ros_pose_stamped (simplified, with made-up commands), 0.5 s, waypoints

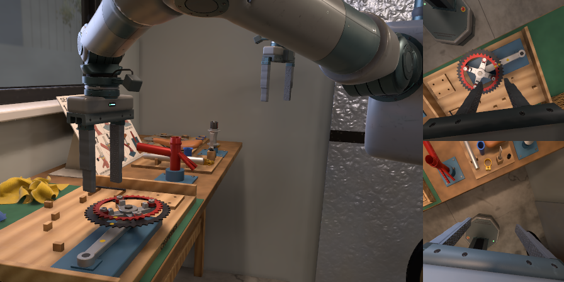R 510 -113 1087, 0 0 -100, 0 -100 0, 128. L 444 591 943, 1 0 -100, -26 96 0, 61. Camera -173 958 1158, 66 -73 -18, -73 -68 4
right_pose: {position: {x: 0.5098, y: -0.1130, z: 1.0873}, orientation: {x: 1.000, y: -0.001, z: -0.001, w: 0.001}}
right_gripper: {position: 0.1280}
left_pose: {position: {x: 0.4437, y: 0.5906, z: 0.9430}, orientation: {x: -0.133, y: 0.991, z: -0.001, w: 0.003}}
left_gripper: {position: 0.0614}

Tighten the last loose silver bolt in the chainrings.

right_pose: {position: {x: 0.5096, y: -0.1127, z: 1.0874}, orientation: {x: 1.000, y: 0.000, z: -0.001, w: 0.001}}
left_pose: {position: {x: 0.4430, y: 0.5910, z: 1.0055}, orientation: {x: -0.133, y: 0.991, z: -0.004, w: 0.001}}
left_gripper: {position: 0.0695}
